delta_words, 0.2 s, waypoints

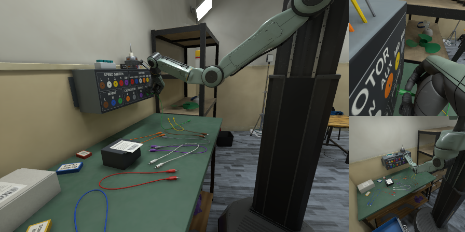R -167 152 1067, -47 87 11, 50 16 85, 0, tips 22 43 128, 25 67 131, 8 54 76, -14 52 68. Base. Camera 1173, -1 28 96, 100 3 0

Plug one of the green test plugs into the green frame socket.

R left 10 away 5 tipaway 0 open 1t504524485i505477483m500500500r500500500 B500500500
